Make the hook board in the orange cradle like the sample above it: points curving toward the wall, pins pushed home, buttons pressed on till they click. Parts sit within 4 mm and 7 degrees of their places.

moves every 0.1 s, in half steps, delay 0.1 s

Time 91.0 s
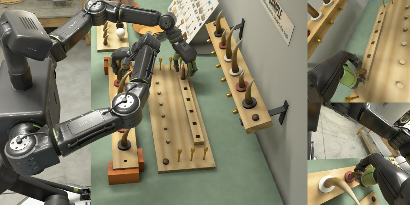C544 R475741549491599509420487558008t515535624i523556625m506560625r490543556l478542551e486707461 L539754569499600502422499562039t515480624i524426626m506426625r490460566l478461559e449703599

R498508498t500511496
Ri500498499
R498500496t500510497
hold
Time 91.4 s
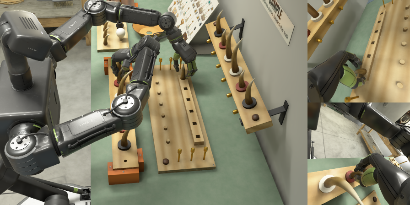C544 R475742549491599509420487558007t515536624i523556625m506560625r490543556l478542551e486708461 L539754570499600501422499562039t515480624i524426626m506426625r490460566l478461559e448703599

Rt500512496i499497499m500488494
hold
R498506498t500514495e498498504
R498512498
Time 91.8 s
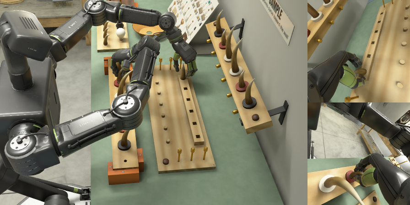C544 R475742549491599510420487558008t515535624i524556625m507560625r490543556l478542551e486708461 L539754570499600501422499562039t515480624i524426626m506426625r490460566l478461559e449703599

R498514496m499487494
R498514496
hold
Rt500515495i499496499m499487493
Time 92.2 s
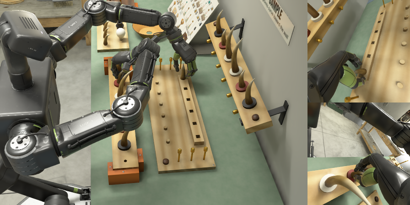C544 R475746549491599510420487558007t515536624i524556625m506560625r490543556l478542551e487709461 L539754569499600501422499562039t515480624i524426626m506426625r490460566l478461559e449703599

R498498496m499486493
hold
Rt500511496i499497499m500489495 Lt500495500i500507500m500506500
Rt500504499i500499500m500496499 L498498498t500489500i500513500m500512500
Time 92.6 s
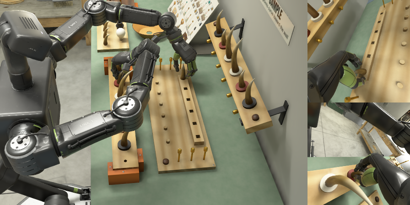C544 R475746549491599510420487558007t515536624i524556625m506560625r490543556l478542551e487709461 L539754569499600502422499562039t515480624i524426626m506426625r490460566l478461559e449703599

R500496498t500499500i500501500m500501500 L498500498t500489500i500513500m500512500
R498494498t500497500i500503500m500503500 Lt500490501i500507500m500510500
R498494498t500495500i500505500m500505500 L498500498t500492501i500505500m500505500
R498494498t500485500i501516500m500514499r500498503l501498502 Lt500497500m500503500
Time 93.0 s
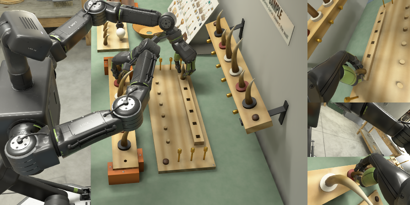C544 R475746549491599509420487558011t515534624i524558625m506562626r490543556l478542551e487709461 L539754569499600502422499562014t515469624i524440626m506439625r490460566l478461559e449704599

R498494498t500488500i500514500m500511499r500497504l501497503 L496500498t500494497i499505498m500504498
R498492498t500492500m500506500r500500505l500499504 L496502498t502483493i498509496m499510495r500500497l501499498
R498490498r500499503l500499503 L498502498t502484494i498508497m499509496
R498484498r500500502 L498502498t502482493i498508497m500510495r500500497l501500497
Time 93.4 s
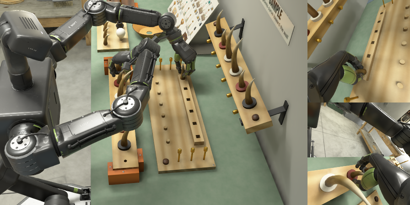C544 R475745549491599509420487558037t515521624i524573625m506574625r490541560l478539554e486709461 L539755569500600501422499562009t515466624i524443625m506441625r490459565l479461559e448704600

R498474498r500500502l500500502 Lt503477491i498510496m500513494r500500497l500500498
R498446498r500500502l501500502 Lt503475489i498512495m500514493l500500498
R498418496r500500502e484452510 L496502498r500500497l500500498
R500404490500502500500r500500502l501500502 Li497511496l501499498
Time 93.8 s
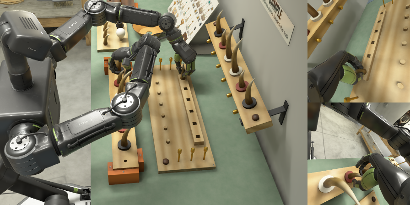C544 R475738549491599509420487558038t515520624i524573625m506573625r490541563l478539557e486706462 L539755569500600501422499562008t515465624i524444625m506441625r490460561l479460556e448704600

R503404480498506500500r500500502e486442496 L496500498t502477490i497510496r500499497l500499498
R515418454496516500500e501440458 L496486496
R524436425496528500500r500499501l500500501e518448416 L496468496t502479492m499514494r500499497l500500498
R531460401496536502500 L498436496t502480492i497510496m499513494l500499498
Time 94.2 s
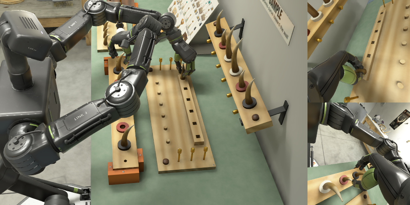C544 R477719545491599509423488563038t515520624i524573625m506573625r490541565l479539559e484692458 L539754570500600501422499562008t516465623i524443625m507440625r490459558l479459553e448704600

R535482389494540502500 L498408496t502481493i497509497r500499498
R537496387494542500500 L496400496t501485494i498507497m499512494l500499499e504462486
R537498389494542500500 L494400496t501489497i499506498m499509496r499499499e506458482
R537498389494542500500 L492400492500504500500e507460480
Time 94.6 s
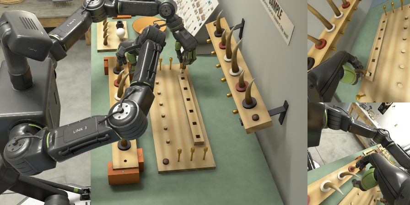C544 R485714522493599507445490583038t515520624i524573625m506573625r490540566l479539560e488688429 L539737569500600501422499562007t515464623i523443625m506441625r490458556l478458551e448697598

R539498389492542500500 L488398484500508500500t501487496i499507498m500510496e509462478
R539498389494540498500 L479400471500516500500r500499500e509464476
R537498387494542498500 L469410457500524500500i498506498e507466476
R537498387494542498500 L454436435500536500500t500488496i498505498m500509495
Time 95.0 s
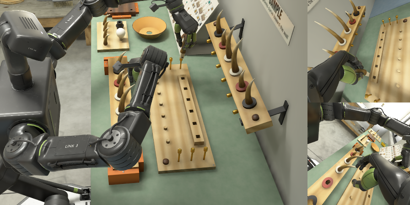C544 R494714498495600505474494596038t515520624i524573625m506573625r490540566l479539560e484686403 L536716566500600501426499567007t516465624i524443625m506441626r490457556l478458551e449689594

R537496387494542498500 L440460418500546500500t500489496
R537496389494542498500e450506417 L434482410500552500500i499505498
R539498389496542498500e446506425 L432494406500554500500t500487496i499506498
R539498389496542498500e446510433 L430500404500554502500t501483493i499507497m499511494
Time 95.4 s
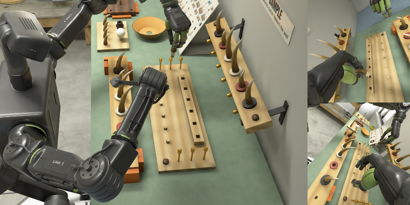C544 R502714473497600503507498600038t515520624i524573625m506573625r490540566l479539560e473687383 L524706550501600502451499587008t515465624i523443625m506441625r490457556l478458551e449686592

R537500391496540498500e450516441 L427500402498554502500t501480493i498508497m499512494
R533502401496538498500e457518451 L428500404498554500500t501481493
R530506413496534498500e463518461 L430500404498554500500t501480492i498509496m500513493
R519512442496522498500 L430500404498554502500
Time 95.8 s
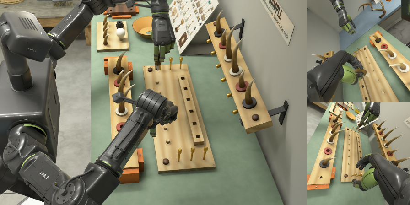C544 R511714449499600501537499593038t515520624i524573625m506573625r490540566l479539560e462690369 L509706529501600502490498599007t516464623i523443625m505441625r490457556l478458551e451685590

R509516468498512498500 L430500404500556502500e533492459
R504512488 L430502406500554500500t501481493i498509497e535490453
L432506408498552500500e537492449
L438524420498548502500t500484494i498508497m500512493e537504453
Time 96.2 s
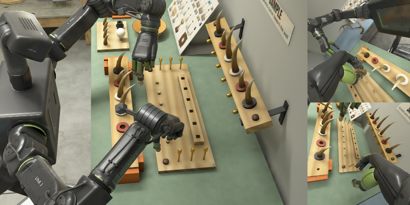C544 R514717440500600500548500588038t515520624i524573625m506573625r490540566l479539560e458693365 L494707507502600502531498595007t516464623i524443625m506441625r490457556l478458551e458683581

L446548433500540502500t500483493m500513493e535516461
L463568453498528500500t500486495i499507498m500512494e529528477
L477582471498518500500t499489496i499505498m499510495e522534491
L486586486t500486495i498506498m499511494e516538502
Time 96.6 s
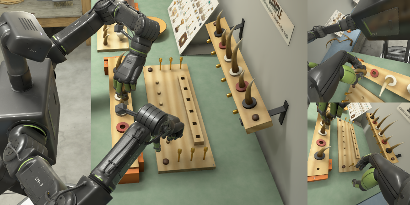C544 R514717440500600500547500588038t515520624i524573625m506573625r490540566l479539560e458693365 L483717492502600501558498581007t515465623i524444625m507441625r490457556l478458551e466686573

L492580496500504500500t500484494m499512493e512538508
R496498502 L496562500t501481493i498508497m499513493e508530508
L498542500t501484494i499507497m499512494e504520506
L498520502t500485495i499506498
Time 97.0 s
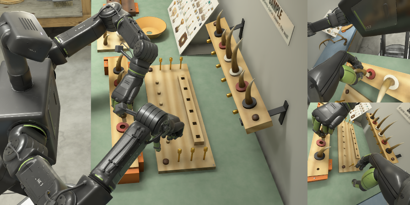C544 R514717440500600500547500588038t515520624i524573625m506573625r490540566l479539560e458693365 L482734490501600501562498578007t515464623i523444625m506441625r490457556l478458551e469693573

L498504502t500487496i499505498m500511495
hold
hold
hold
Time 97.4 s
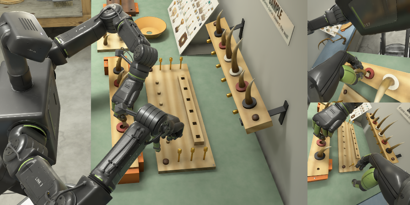C544 R514717440500600500547500588038t515520624i524573625m506573625r490540566l479539560e458693365 L482737490501600501562498578007t515465624i524444625m505441625r490457556l478458551e469695574

hold
R498498504 L498498504
R498498506 L498498506t500487496
Li499504499
hold
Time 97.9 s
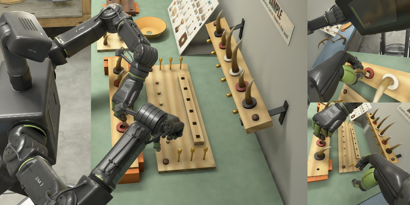C544 R514717440500600500547500588038t515520624i524573625m506573625r490540566l479539560e458693365 L482737490501600501562498578007t515465624i524444625m505441625r490457556l478458551e469695574

Lt500488496
hold
L498498502496502504500t500489497m500510495
L498498502490506510500t500490497
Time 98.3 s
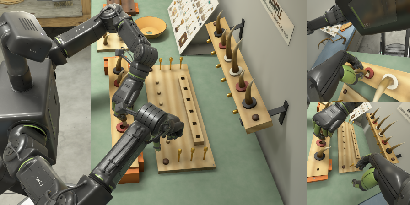C544 R514717440500600500547500588038t515520624i524573625m506573625r490540566l479539560e458693365 L482737490501600501562499578007t515465624i524444625m505441625r490457556l478458551e469695574

L498498504488508512500i499503499
L498500504488508512500
L498500502492504508500t500490497m500509495
hold
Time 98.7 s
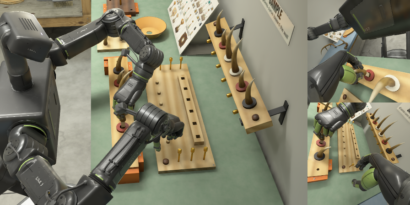C544 R514717441500600500547500588038t515520624i524573625m506573625r490540566l479539560e458693365 L482737490492599493566511574008t515465624i524444625m506441625r490457556l478458551e470700575

L496502500t500491497
L496506502
L498510502
L498510502t500489496
